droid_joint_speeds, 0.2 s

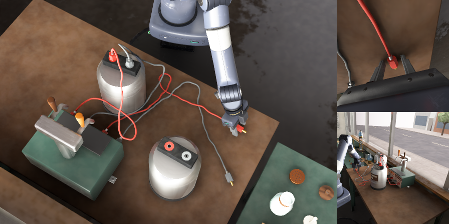R joints -28 51 81 22 33 -53, 532 302 15, 15 31 -94, -90 44 0, 46. Torso joints 425. Camera 1224 88 1590, -41 -3 -91, -15 99 3

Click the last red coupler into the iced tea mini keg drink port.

[0.00, -0.01, 0.02, 0.04, -0.01, -0.04, 0.94, -0.001]
